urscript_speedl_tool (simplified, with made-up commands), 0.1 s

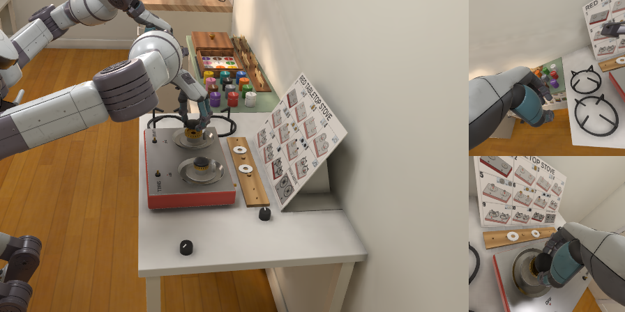R -78 705 1307, 2 100 -2, 77 -3 -64, 50, tips 21 21 153, 34 91 155, 9 91 155. L -228 601 1597, 0 100 1, -87 1 -50, 24, tips 21 -36 153, 34 -80 154, 9 -80 155. Base. Camera 843, 4 53 84, 100 -8 0

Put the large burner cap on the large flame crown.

right: speedl(in_tool([0.000, 0.000, 0.000, 0.00, 0.00, 0.00]), a=5)
right: rq_move(179)
right: set_thumb([0.000, 0.000, 0.000])
right: set_index([0.000, 0.000, 0.000])
right: set_middle([0.000, 0.000, 0.000])
left: speedl(in_tool([0.000, 0.000, 0.000, 0.00, 0.00, 0.00]), a=5)
left: rq_move(204)
left: set_thumb([0.000, 0.000, 0.000])
left: set_index([0.000, 0.000, 0.000])
left: set_middle([0.000, 0.000, 0.000])
set_base([0.000, 0.000, 0.00])
